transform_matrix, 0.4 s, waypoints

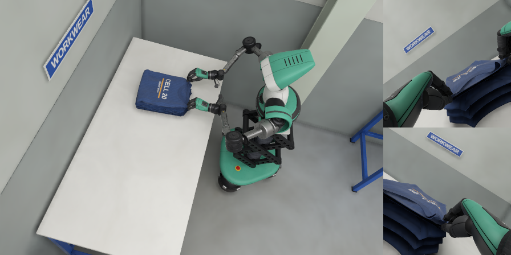R 600 -153 908, 71 13 -70, 70 3 71, 0, tips 15 40 125, 22 52 126, 2 49 126, -13 47 122, -28 49 109. L 569 53 914, 70 -15 -70, -70 2 -71, 0, tips 14 -41 125, 21 -52 126, 6 -48 126, -13 -47 122, -27 -49 109. Base. Camera 617 1297 2623, -4 -53 -85, -99 -12 12
right matrix: -0.112 0.700 0.706 0.600 0.991 0.031 0.127 -0.153 0.067 0.714 -0.697 0.908; gripper: 0.000; thumb: 0.015 0.040 0.125; index: 0.022 0.052 0.126; middle: 0.002 0.049 0.126; ring: -0.013 0.047 0.122; little: -0.028 0.049 0.109
left matrix: -0.125 -0.704 0.699 0.569 -0.988 0.024 -0.152 0.053 0.090 -0.710 -0.699 0.914; gripper: 0.000; thumb: 0.014 -0.041 0.125; index: 0.021 -0.052 0.126; middle: 0.006 -0.048 0.126; ring: -0.013 -0.047 0.122; little: -0.027 -0.049 0.109
base: 0.000 0.000 0.000

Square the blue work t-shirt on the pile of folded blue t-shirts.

right matrix: -0.113 0.697 0.708 0.600 0.991 0.029 0.129 -0.153 0.069 0.716 -0.695 0.906; thumb: 0.019 0.074 0.108; index: 0.019 0.033 0.117; middle: 0.005 0.040 0.121; little: -0.027 0.049 0.109
left matrix: -0.121 -0.700 0.704 0.570 -0.989 0.021 -0.149 0.053 0.090 -0.714 -0.695 0.912; thumb: 0.019 -0.075 0.108; index: 0.019 -0.033 0.117; middle: 0.005 -0.038 0.120
